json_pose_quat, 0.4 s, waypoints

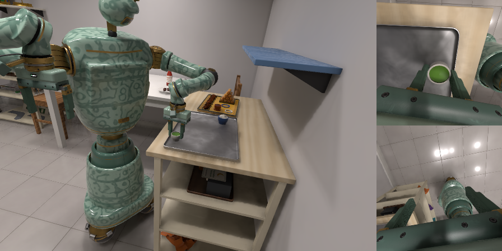R 363 -326 220, 0 0 -100, -82 -58 0, 110. L 436 104 34, 0 0 -100, -93 -38 0, 45. Base. Camera 991 -428 460, -60 66 -44, 71 70 8
{"right": {"position": [0.363, -0.326, 0.220], "rotation": [0.002, 0.889, -0.459, -0.001], "gripper": 0.110}, "left": {"position": [0.436, 0.104, 0.034], "rotation": [0.001, -0.829, 0.559, 0.001], "gripper": 0.045}, "base": [0.000, 0.000, 0.000]}

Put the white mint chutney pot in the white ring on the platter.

{"left": {"position": [0.435, 0.112, 0.061], "rotation": [0.001, -0.829, 0.559, 0.002], "gripper": 0.043}}
